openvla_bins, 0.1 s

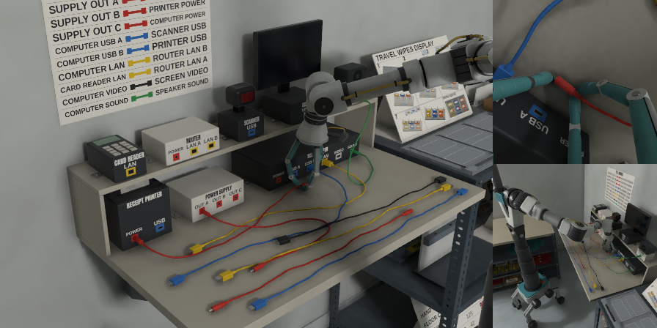R 157 59 1656, -11 85 51, -61 34 -71, 26, tips 0 -40 199, 8 5 199, -8 4 200. Base. Camera 1621, -1 -91 -42

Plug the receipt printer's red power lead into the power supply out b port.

128 128 129 133 131 125 37 128 127 128 128 128 128 128 128 128 128 128 128
